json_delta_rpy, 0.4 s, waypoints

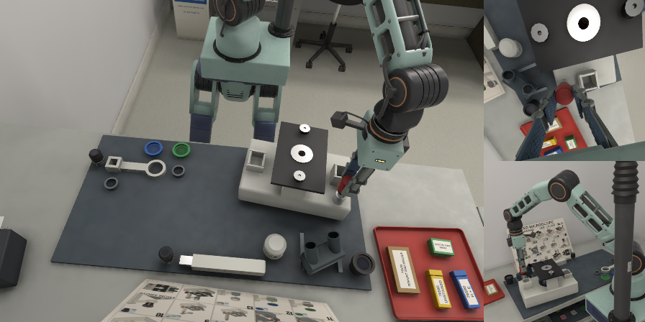R 483 301 171, 0 -1 -100, -100 9 0, 34. Base. Camera 862 56 767, -56 -1 -83, -9 99 5

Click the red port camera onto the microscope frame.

{"arm": {"position": {"x": 0.0, "y": 0.0, "z": -10.0}, "rotation": {"roll": 0.3, "pitch": 0.1, "yaw": -0.7}, "grip": 0.15}, "base": {"forward": -0.4, "left": 0.2, "turn_left": 0.0}}
